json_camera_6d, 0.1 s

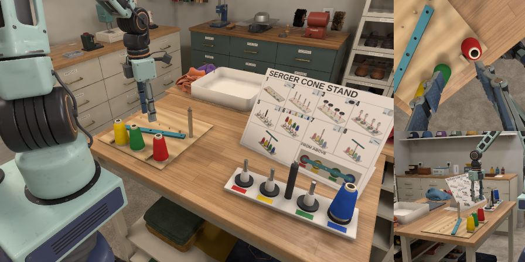R -160 -65 862, 4 84 54, 47 46 -75, 57. Base. Camera 597, -3 -84 -54
{"arm": {"position": [-0.160, -0.065, 0.862], "rotation": [0.881, -0.288, 0.374, 0.470, 0.460, -0.753], "gripper": 0.057}, "base": [0.000, 0.000, 0.000]}

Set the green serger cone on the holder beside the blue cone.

{"arm": {"position": [-0.207, -0.070, 0.890], "rotation": [0.881, -0.282, 0.381, 0.473, 0.471, -0.745], "gripper": 0.057}, "base": [0.000, 0.000, 0.000]}
